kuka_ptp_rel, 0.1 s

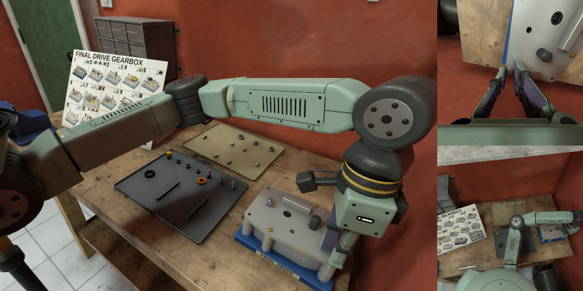R joints -16 100 76 91 80 100 152, 691 -278 96, 2 -5 -100, 76 65 -2, 15. Torso joints 615. Base. Camera 410 -372 432, 40 74 -54, 89 -46 4

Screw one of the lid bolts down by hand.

GRIP(17.4)
